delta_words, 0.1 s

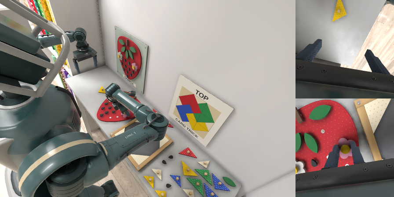R -64 705 593, 29 94 18, 52 0 -86, 30. L -333 570 822, 0 100 0, -69 0 -72, 110. Base. Camera 742, 7 70 71, 100 -9 0

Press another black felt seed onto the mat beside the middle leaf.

R up 7 near 1 tipaway 0 open 7 L right 0 B500500500
